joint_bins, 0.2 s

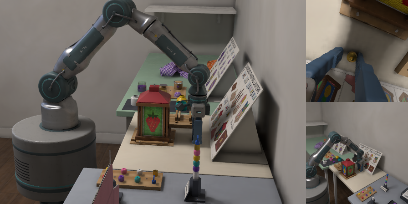R joints 61 36 95 0 49 -13, 309 -512 8, 0 -1 -100, 74 67 0, 38. Torso joints 26. Base. Camera -904 -1454 637, 68 66 -30, 70 -71 1

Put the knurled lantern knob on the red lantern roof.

128 129 128 128 128 128 108 128 128 128 128
